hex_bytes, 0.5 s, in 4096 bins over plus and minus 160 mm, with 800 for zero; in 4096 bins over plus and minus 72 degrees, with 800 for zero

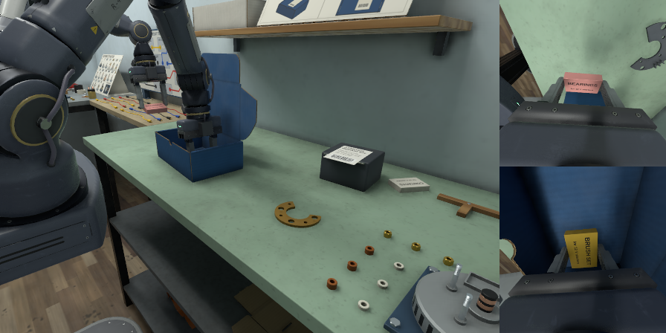R -125 293 751, 8 99 -11, 80 0 60, 55. L -328 178 998, 13 98 -17, 80 0 60, 70. Base. Camera 315, 0 38 93, 100 0 0

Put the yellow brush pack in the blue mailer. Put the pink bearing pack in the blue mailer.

7C580166A80080080064080080080080080080065D800800800
